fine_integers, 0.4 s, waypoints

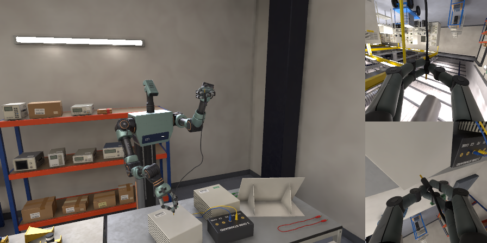R 671 -174 235, 47 27 -84, 18 90 39, 0, tips 0 -7 143, 12 14 146, -12 -1 143. L 740 -2 853, 73 -67 -9, 68 74 0, 5, tips 0 13 144, 12 -10 146, -12 -10 146. Base. Camera 1623 -703 939, -83 53 -19, 54 84 -2
67125,-17443,23550,3795,26273,4760,0,0,-669,14335,1152,1427,14646,-1151,-100,14281,73970,-191,85326,6144,15778,-5597,545,0,1285,14448,1151,-959,14562,-1152,-981,14600,0,0,0

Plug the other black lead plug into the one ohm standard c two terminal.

68250,-17853,23395,5567,25499,5005,0,0,1202,13188,1152,-519,13768,-1152,-1027,13733,75763,1668,85154,5104,16001,-4637,0,0,-831,13346,1152,1010,13490,-1152,1000,13606,-4,0,1
